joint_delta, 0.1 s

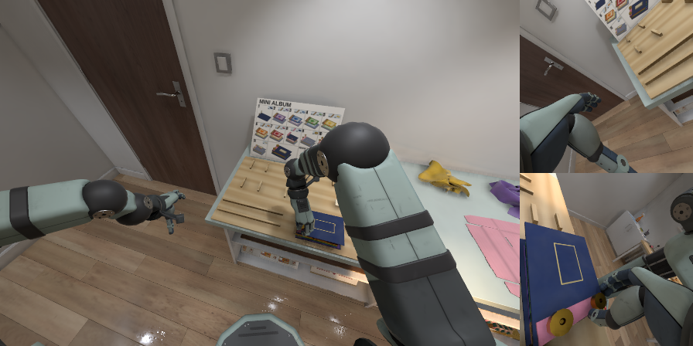R joints 126 -13 -7 90 -30 -72 -162, 420 -166 69, -1 0 -100, -99 -17 1, 33, tips 12 17 104, 20 62 105, 5 62 105, -8 34 55. L joints 136 54 43 131 56 20 -21, 457 248 117, -1 1 -100, -100 -1 1, 81, tips 13 25 94, 18 -104 95, 4 -105 96, -11 -105 93. Torso joints 681. Base. Camera 136 -3 616, 71 -4 -71, -6 -100 0

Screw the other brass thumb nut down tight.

R499501500500500500500492t500505500i500496500m500495500r499500500 Lt500501500i500501500m500500500r500501501 B500500500
